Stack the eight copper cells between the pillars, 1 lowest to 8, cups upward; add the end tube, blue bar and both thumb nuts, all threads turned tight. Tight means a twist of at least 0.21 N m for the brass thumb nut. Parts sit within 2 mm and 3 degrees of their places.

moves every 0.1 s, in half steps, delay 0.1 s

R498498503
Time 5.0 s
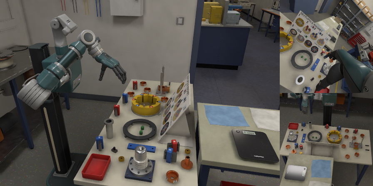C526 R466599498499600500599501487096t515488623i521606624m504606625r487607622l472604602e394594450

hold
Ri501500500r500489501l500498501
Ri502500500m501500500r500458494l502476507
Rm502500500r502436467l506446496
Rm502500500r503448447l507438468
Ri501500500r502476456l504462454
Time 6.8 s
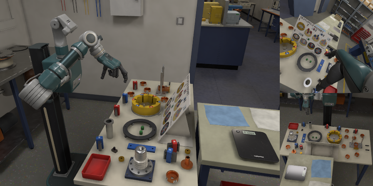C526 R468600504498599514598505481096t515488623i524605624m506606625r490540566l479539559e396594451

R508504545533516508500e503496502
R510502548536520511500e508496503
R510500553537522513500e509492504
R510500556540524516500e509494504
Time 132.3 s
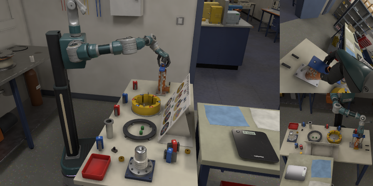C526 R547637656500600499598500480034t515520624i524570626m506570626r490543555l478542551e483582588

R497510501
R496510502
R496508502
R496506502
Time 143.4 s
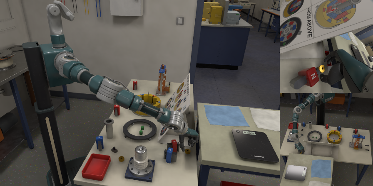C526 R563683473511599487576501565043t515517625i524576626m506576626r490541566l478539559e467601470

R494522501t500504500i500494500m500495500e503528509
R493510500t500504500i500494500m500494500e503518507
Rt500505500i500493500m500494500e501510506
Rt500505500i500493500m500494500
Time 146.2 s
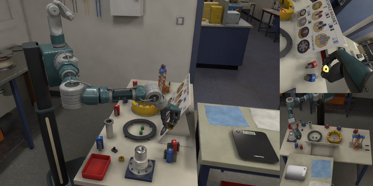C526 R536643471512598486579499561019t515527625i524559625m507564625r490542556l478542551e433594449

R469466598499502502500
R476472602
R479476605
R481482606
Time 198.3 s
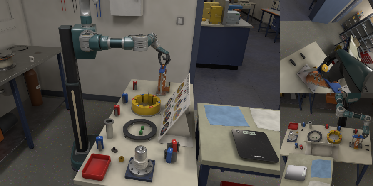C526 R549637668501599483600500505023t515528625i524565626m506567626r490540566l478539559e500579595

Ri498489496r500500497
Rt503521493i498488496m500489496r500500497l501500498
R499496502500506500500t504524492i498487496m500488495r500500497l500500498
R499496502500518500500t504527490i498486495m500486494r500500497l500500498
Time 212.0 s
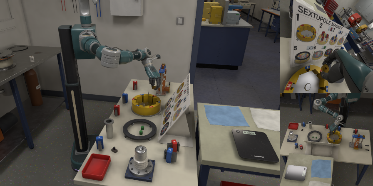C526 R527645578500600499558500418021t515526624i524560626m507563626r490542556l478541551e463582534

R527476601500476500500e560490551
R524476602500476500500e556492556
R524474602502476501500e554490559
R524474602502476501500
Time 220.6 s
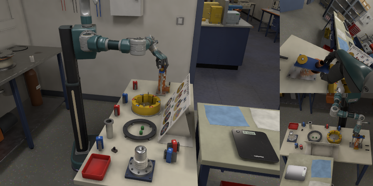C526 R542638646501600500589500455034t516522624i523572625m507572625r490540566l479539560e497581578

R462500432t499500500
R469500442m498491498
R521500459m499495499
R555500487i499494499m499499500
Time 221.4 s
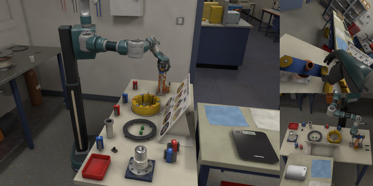C526 R546638638500600500589500454039t510518625i524572625m506572625r490540566l479539560e494582571

R475498551t505506500e514488536
R442498531t501502500
R455498481t499500500
R472498442
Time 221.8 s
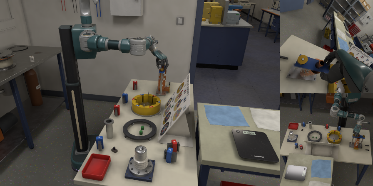C526 R542638646500600500589500454034t516523625i524572625m507572625r490540566l479539560e497581579

R462500432
R450500449m498491499
R463500477i498492499m499495499
Ri499491499m499499500
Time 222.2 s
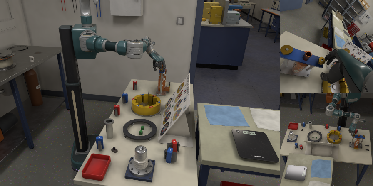C526 R535638634501600501589500454036t515522624i524576626m507572625r490540566l479539560e492581566

Ri500498500m500501500
hold
hold
R540500488
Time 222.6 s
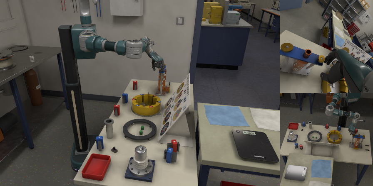C526 R535638634500600500589500454034t515522624i523571625m506572625r490540566l479539560e491581566

R574500481i500501500
R558500508
R519498542i500501500
R517496556
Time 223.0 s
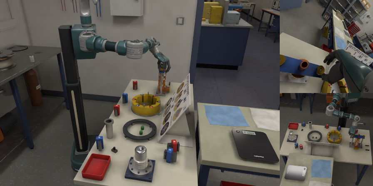C526 R545639634500600500589500454036t510521624i523572625m507572625r490540566l479539560e492582568

R530498552t508502500e521488551
R496500551t508506500
R449498545t503503500
R446498501t500501500
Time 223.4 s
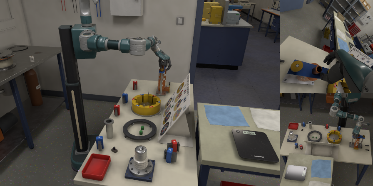C526 R546639645500600500589500454035t516522624i524572626m507572625r490540566l479539560e496580578

R469496454t498500500
R469498435
R458500437m498493499
R499500453m498492498
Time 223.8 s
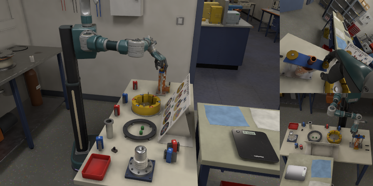C526 R539638637501600500589499454039t515522624i525579626m507575626r490540566l479539560e494581570

R550500474i498491499m499498500
R553502512i500497500
R524502546i500499500m500501500
R520500555t502500500i500501500
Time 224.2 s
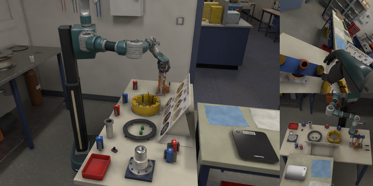C526 R545638634500600500589500454035t510521624i524571626m506571625r490540566l479539560e492582567

R529498549t508503500
R496498548t507506500e516488540
R448498544t503503500
R444496503t500501500
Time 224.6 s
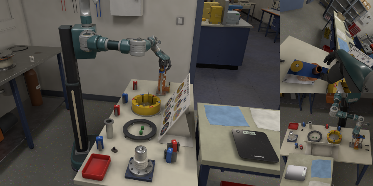C526 R547639645500600500589500454034t516522624i523572625m506572625r490540566l479539560e496581577

R469498454t499499500
R471500434
R458502434
R497500452t499500500m499492499
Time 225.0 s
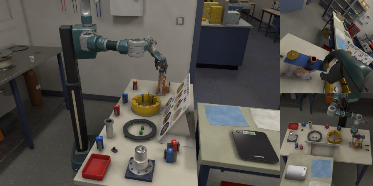C526 R539638637501600500589499455040t516522624i525579626m506575626r490540566l479539560e494581571

R548500472i499491499m500498500
R553500512i500497500
R524502546i500499500m500501500
R521500554i500501500
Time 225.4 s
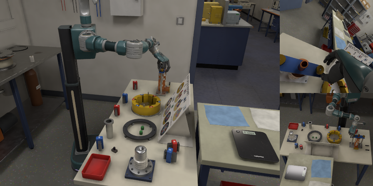C526 R545638634500600500589500454035t510521624i524571625m506571625r490540566l479539560e492582567

R529498549t507503500
R495498550t507506500
R448500544t503503500
R446498501t500501500
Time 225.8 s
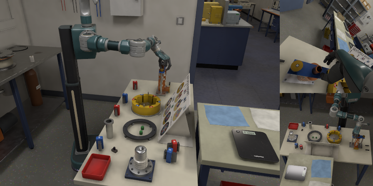C526 R546638645500600500589500454035t516522624i524572625m506572625r490540566l479539560e496583577

R470496455
R469498435t499499500
R458500434
R498500450m499492498
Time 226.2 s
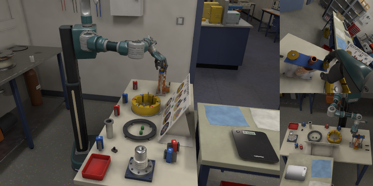C526 R539638637501600501589499455040t516522624i526579626m506575626r490540566l479539560e494583570

R549502471t499500500i498490499m500498500
R551502511i499497500
R523502548i500499500m500501500
R523498555i500501500
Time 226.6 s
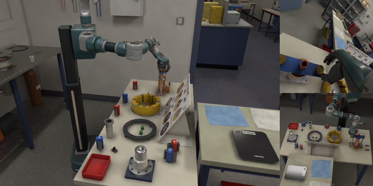C526 R545639634500600500589500454036t512520624i523571625m506571625r490540566l479539560e492584567

R534496543t506503500
R508498520t506506499
R469498503t502503499
R460496487
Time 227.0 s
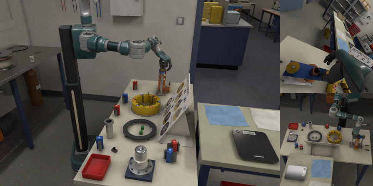C526 R548639641500600500589500454034t516522624i524572625m506572625r490540566l479539560e496585576

R471498482t499499500
Re496462488
R496500499
hold
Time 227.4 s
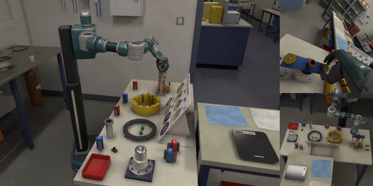C526 R543638638501600500589500454035t516522624i524572625m506572625r490540566l479539560e494585571

hold
hold
R500498500
R504498501
R514500505
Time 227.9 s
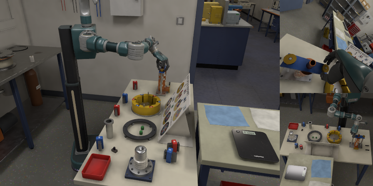C526 R544638638500600500589500454035t516522624i524572625m506572625r490540566l479539560e494585571

R522500510
R527500517
R524498521t500502500
R482498536
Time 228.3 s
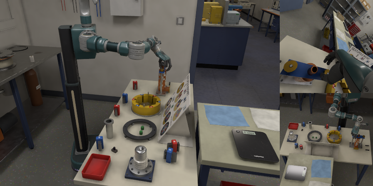C526 R549638640500600500589500454036t515521624i524572625m506572625r490540566l479539560e495585574

R442498542
R446498504
R472498456
R471500434
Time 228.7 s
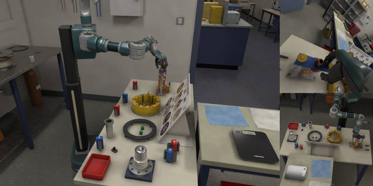C526 R542638645501600501589499455035t515522624i524572625m508573625r490540566l479539560e496586577

R459500426
R496502429m494489498
R541502451i496491499m497488498
R548500504i498494499m500497500
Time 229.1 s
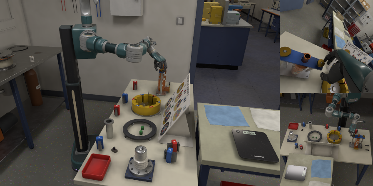C526 R540638632501600500589499455036t515522624i524574626m506572625r490540566l479539560e491586565

R526502550i500499500m500501500
R526502561
R532498552
R496498548t508506500
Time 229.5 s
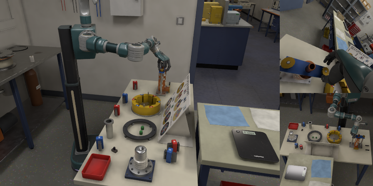C526 R548638640500600500589500454039t512517624i524572625m506572625r490540566l479539560e494587572

R448498544t503503500e512446528
R446496501t500501500
R470494452t499500500
R468502434m500499500
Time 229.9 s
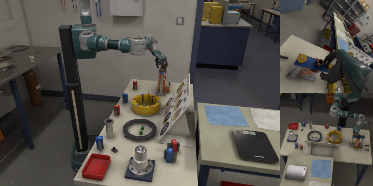C526 R542638645501600501589499455036t516522624i524572625m508574625r490540566l479539560e496580578

R458502430
R497500444m497489498
R546502461i496490499m499494499
R549500507m500499500
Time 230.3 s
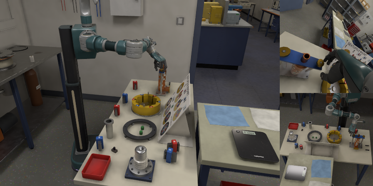C526 R540638632501600501589499454035t515522624i524573626m506571625r490540566l479539560e491581566

R524502550i499499500
R522500559m501501500
R533498547i500501500
R510498521t508506500
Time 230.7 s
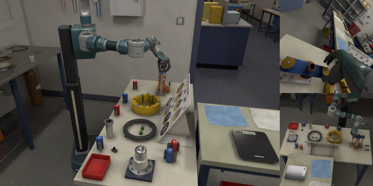C526 R548638640500600500589500454039t512517624i523571625m506571625r490540566l479539560e494582573

R472498502t503503500
R459496486t500501500
R471496482t499500500
R486498488
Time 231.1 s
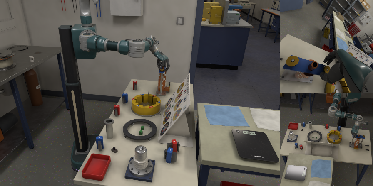C526 R544638639501600500589500454034t516522624i524572625m507571625r490540566l479539560e495582573

hold
R498500503
hold
hold
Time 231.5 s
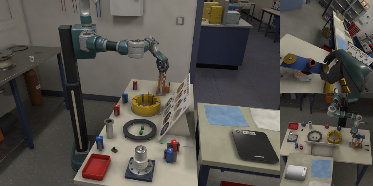C526 R543638638500600500589500454034t515522624i524572625m507571625r490540566l479539560e494582572

Rt500502500i500498500m500498500
Rt500505500i500492500m500492500
R499500502500502500500i500490500m500494500
R499500502500504500500t500504500i500495500
R498498503500506500500t499500500i500501500m500499500
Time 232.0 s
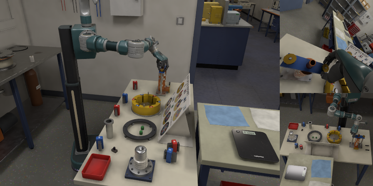C526 R543638638500600500589500454026t515526624i524566625m507567625r490540566l479539560e494582572

R496498502500508500500t501514496i499495498m499493497r500500498l500501499
R496500502498514499500t503528490i498487495m499487494r500500497l501500497
R498500503498522499500t505536485i498482494m499481492e510486521
R499498502500528500500t504531487i498484494m499484493r500500497l501501497
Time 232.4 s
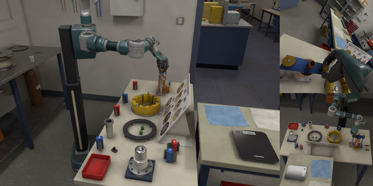C526 R543638638500600500585500448022t515528624i523564625m506566625r490540565l479539559e495583573

R497496501500532500500t502522492i498489497m499487495r500500497l501501497
R497498501500534500500m499486495
R496498499498532499500t503525490i498488496m500484494r500500497l500500498
R496498499498532499500t505529488i498487495m499482492l500500498
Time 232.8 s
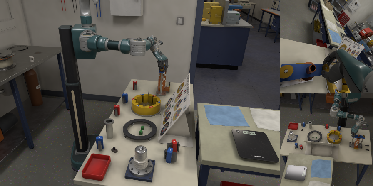C526 R544638639500600500572500430019t514530623i523562625m506566625r490540561l479540555e497582579

R494498498498532499500t507532486i498486494m499480491r500501497l500500498
R494498498500526500500t508531487i497487495r500501497l500501498
R494496498500518500500t509530487m499480491
R494496498500512500500i497489496r500501498l500501499
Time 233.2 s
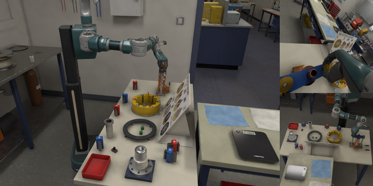C526 R544638639501600500555499417018t511531623i524561624m507567625r490541558l479540553e498584584

R494498498500512500500t510529488i498489496m498481492l500501499
R492498497499512502500
R494498501500496500500t511528489i498490497r499502499
hold
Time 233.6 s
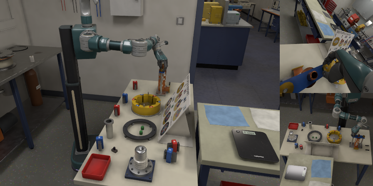C526 R544638639501600500548500413018t511530623i524560624m507567625r490542556l478542551e499584585

hold
Rt511528488i498490496
hold
R496498499t506515495i499495498m499490496
R496496499t499500500i500500501m500499500e503490507
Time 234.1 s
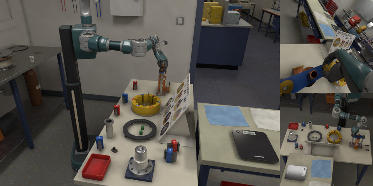C526 R544638639501600500552500415018t513530623i524560624m507567625r490543556l478542551e498584584

Rt499499500i500501500m500501500e505482503
Rt499499500i500502500m500501500
R496488502t500499500i500502500m500502500
R498474503t500498500i499502500m500502500
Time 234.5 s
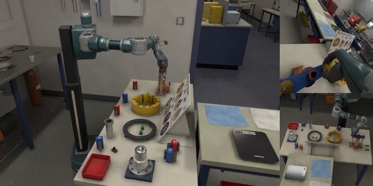C526 R544638639501600500552500414023t512528624i524563625m507569626r490543556l478542551e498582585

R499464504500492500500t501491500i500510500m500508499r500498504l501498502e499444504
R500466510500482500500t502490500i500512500m499508499r500499503l501497503e496426502
R501470516499472502500i500510500m499505499r500498507l500498505e494442498
R500476522499466502500m499501500r500500504l500499504
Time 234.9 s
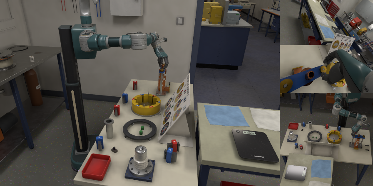C526 R544632639501600501557500418037t513521624i524571625m507576625r490542558l479540553e498572585

R503476524499464502500t501499500r500500504
R505480528499464502500t501499501r500500502l501500502
R505484535499464502500r500500502l501500502
R507486543500464500500r500500502
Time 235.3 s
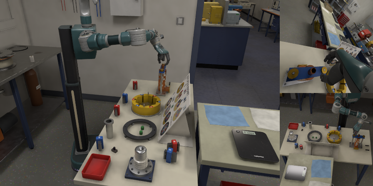C526 R545627644500600499576500435044t514517624i524576625m506577625r490541563l478539557e497568584

R508490549500464500500l500500502
R509494550499464502500r500499501
R509502550499464502500r500499501
R507508546499464502500
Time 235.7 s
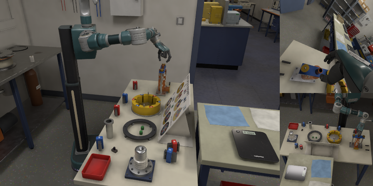C526 R548625654499600498591500458044t515517625i524576625m506577625r490541565l478539559e498567587

R504516539499464502500
R502522536500464500500
R498530535500466500500
R496538534500466500500
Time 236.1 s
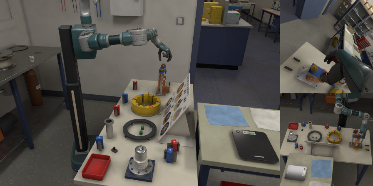C526 R550628662499600497599501483044t515517625i524576625m506577625r490540566l478539560e499569589

R498540528498472499500
R496540517500482500500
R496528509500490500500
hold
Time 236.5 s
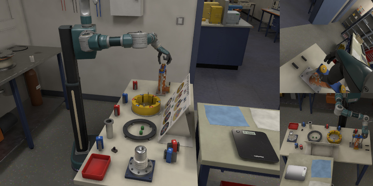C526 R550637668500600496600501504044t515517625i524576625m506577625r490540566l478539560e499574590

hold
hold
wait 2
R496496502t500506500i500495500m500495500
R493494503t500512500i500489500m500489500
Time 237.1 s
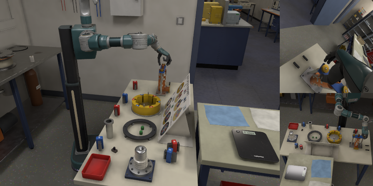C526 R549638668500600496600501505044t515517625i524576625m506577625r490540566l478539560e499575590

Rt500512500i500489500m500488500
R497498501500502500500t500502500i500498500m500498500
Rt501508497i499498499m500497498r500500499l501500499
R497500501500504500500t502522492i498492497m499490495r500500497l501500497
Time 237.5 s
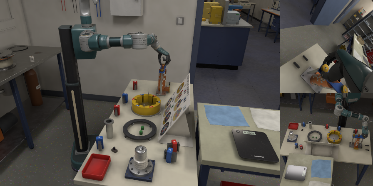C526 R549638668500600496600501505025t515526625i524566625m506568626r490540566l478539560e499575590

R496498502500506500500t504535485i498484495m499484493
R499498502498508499500m499484493r500500497l501500497
R501496503499514497500t504533486i498484495m500483493r500500497l501501497
R499496502501522498500m500483493
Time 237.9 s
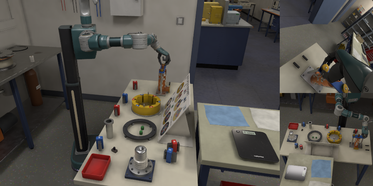C526 R549638668499600496600501501021t515530623i524564624m505567624r490540563l479539557e500575591

R500496500500530500500r500500497l500500498
R500496500498532499500i498487495r500501497l500500498e503496531
R498496499498534499500t504534485i498485495m499480492l500500498
R497496498498534499500
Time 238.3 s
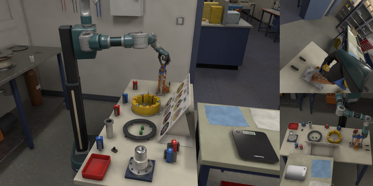C526 R549638669499600496598500482018t516531623i523562624m506567624r490540559l479539554e500575596

R498496496498534499500m500479491r500501498l500501499
R499496494498532499500
R497498493500526500500t506530487i497491496m500478491l500501499
R497498493500518500500t506528488i497493497m498480492r499501499l500501499
